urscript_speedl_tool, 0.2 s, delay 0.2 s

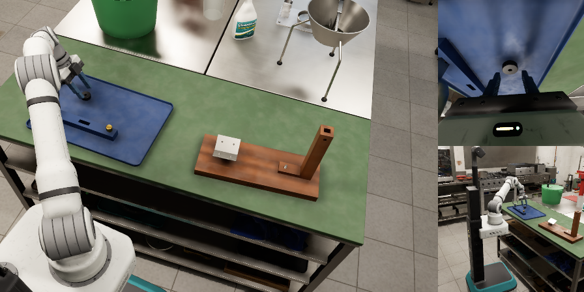R -397 1076 1027, 45 88 -14, 30 0 95, 47. Base. Camera 1124, 8 80 60, 100 -10 0

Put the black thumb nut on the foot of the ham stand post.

speedl(in_tool([0.013, 0.002, 0.023, 0.00, 0.00, 0.00]), a=5)
rq_move(147)
set_base([0.000, 0.000, 0.00])
